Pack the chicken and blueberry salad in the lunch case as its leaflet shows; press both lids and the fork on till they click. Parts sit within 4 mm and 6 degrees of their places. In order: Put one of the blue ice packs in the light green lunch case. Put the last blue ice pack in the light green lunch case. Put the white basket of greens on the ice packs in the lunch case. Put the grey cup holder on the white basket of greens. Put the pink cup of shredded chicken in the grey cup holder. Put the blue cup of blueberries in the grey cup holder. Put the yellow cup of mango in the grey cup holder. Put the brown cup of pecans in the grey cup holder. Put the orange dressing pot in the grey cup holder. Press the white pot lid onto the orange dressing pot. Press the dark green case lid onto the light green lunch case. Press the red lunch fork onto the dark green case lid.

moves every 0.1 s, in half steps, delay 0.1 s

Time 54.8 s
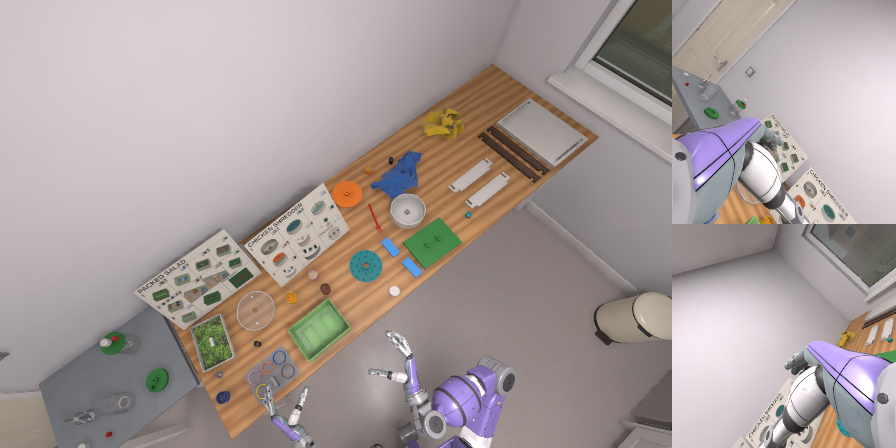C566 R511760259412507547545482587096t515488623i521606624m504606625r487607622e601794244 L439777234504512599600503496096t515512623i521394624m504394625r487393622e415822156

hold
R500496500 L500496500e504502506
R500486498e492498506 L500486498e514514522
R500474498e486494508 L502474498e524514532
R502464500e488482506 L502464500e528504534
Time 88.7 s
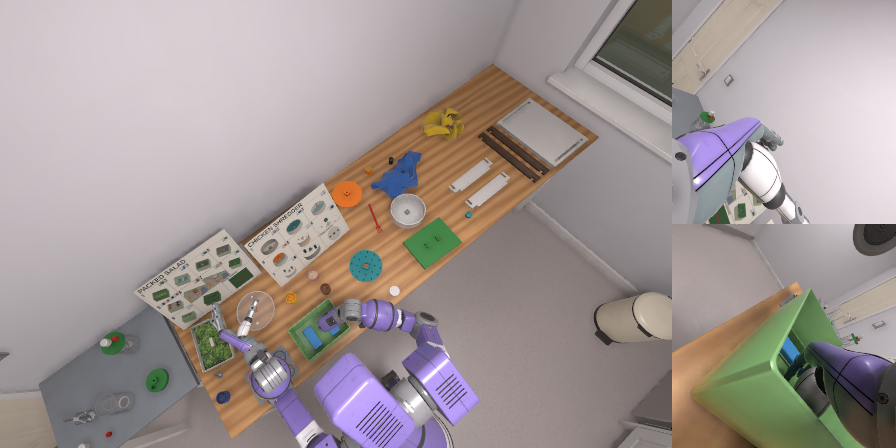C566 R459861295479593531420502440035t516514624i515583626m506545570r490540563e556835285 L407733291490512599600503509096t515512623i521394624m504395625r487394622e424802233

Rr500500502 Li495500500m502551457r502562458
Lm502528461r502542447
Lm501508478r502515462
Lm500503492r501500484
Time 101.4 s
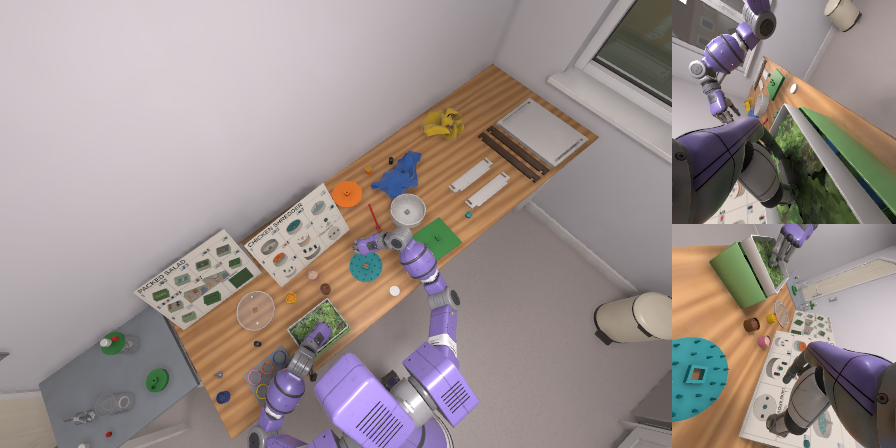C566 R499820367472581552412500453032t516514624i515579626m506544574r490540566e573812305 L454832284469587539421500439021t515478624i515429625m506455563r490457556e413816193

L500540500
L500558498
L500566498
L500564500
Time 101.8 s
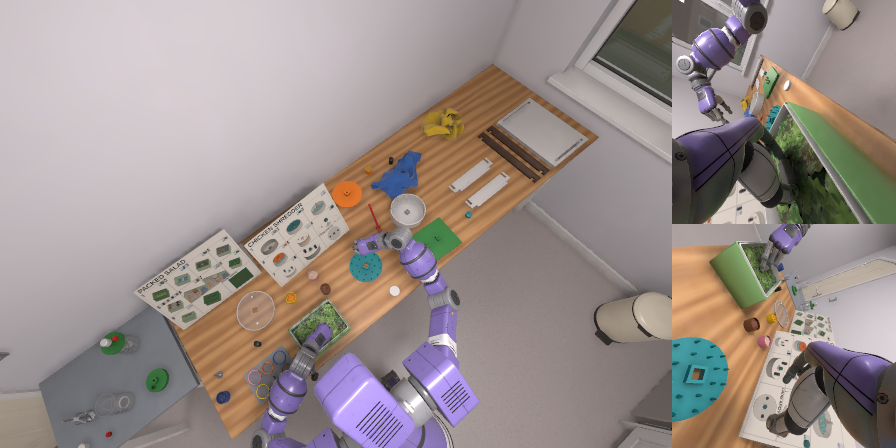C566 R499820367472581552412500453032t516514624i515579626m506544574r490540566e573812305 L454843284469587539421500439021t515478624i515429625m506455563r490457556e415819189

L500548500
L500530500
L500520500
L500514498
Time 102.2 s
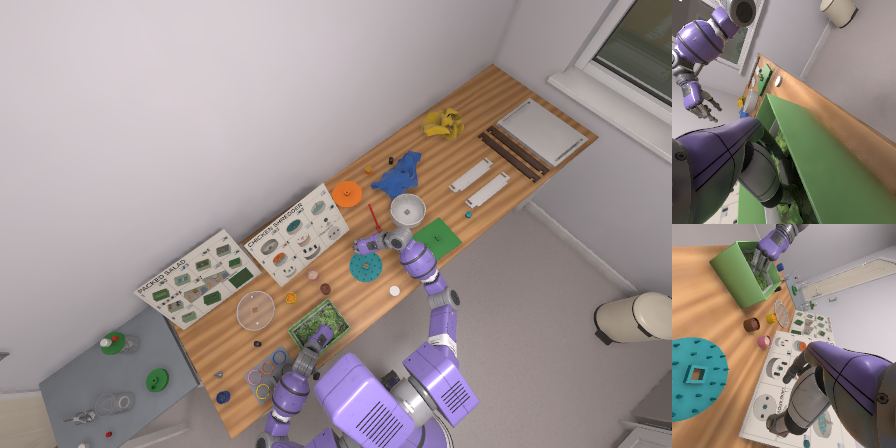C566 R499820367472581552412500453032t516514624i515579626m506544574r490540566e573812305 L453852284469587539421500439021t515478624i515429625m506455563r490457556e418822186

L500506500
L500502500
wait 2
L500502500t500489498i501511498
Lt501500500i500501500
Lt500501500i500499500
L500500500t500501500i500499500
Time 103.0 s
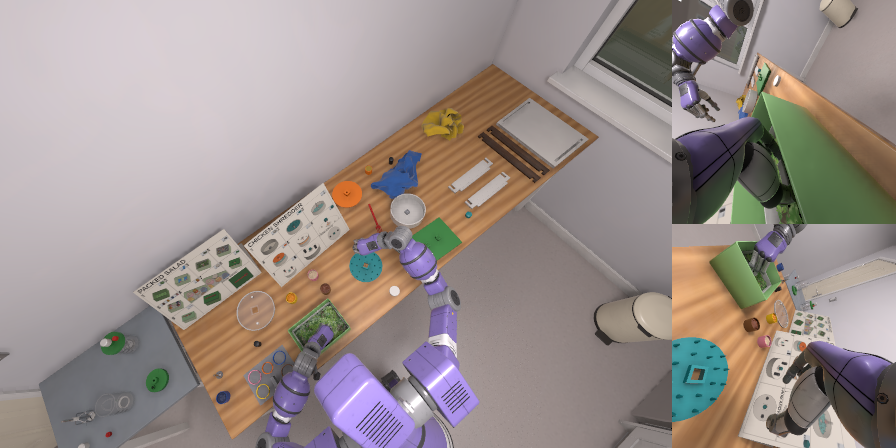C566 R499820367472581552412500453032t516514624i515579626m506544574r490540566e573812305 L454853284469586540421500439024t515480624i515428626m506455563r490457556e418823185

Lt500502500i500498500
Lt500502500i500498500
Lt500506500i500493500m500501504r500502504
Lm500502507r500501505
Li500496500m500502507r500501505
L500498500t500501500m500500506r500501506
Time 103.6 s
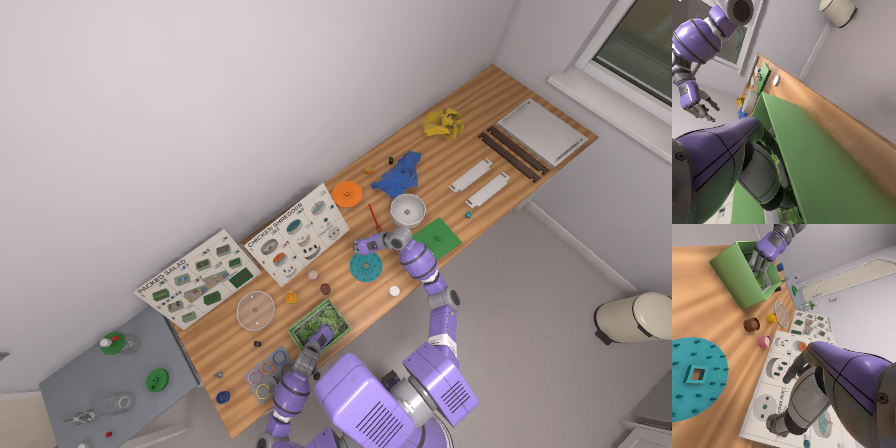C566 R499820367472581552412500453032t516514624i515579626m506544574r490540566e573812305 L454853284469587539421500439031t515485624i515421626m506456566r490459559e418823185

L500486500498498500500m500500505r500501505
L502472500r500501504
L504456502496494500500m500500502
L504442502492488502500
